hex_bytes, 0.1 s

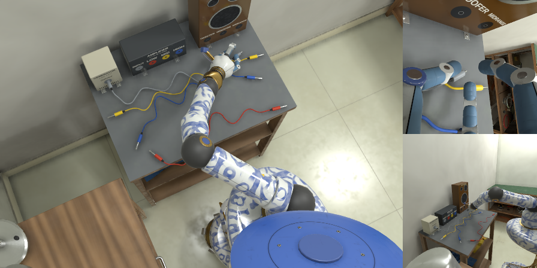R 122 1509 773, 37 49 79, 88 -44 -14, 27, tips 0 -21 146, 19 10 147, -19 11 147. Base. Camera 1570, 0 96 29, 100 0 0

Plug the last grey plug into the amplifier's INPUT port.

7EB7E282376478D86DD0E800800800800800800800800800800800800
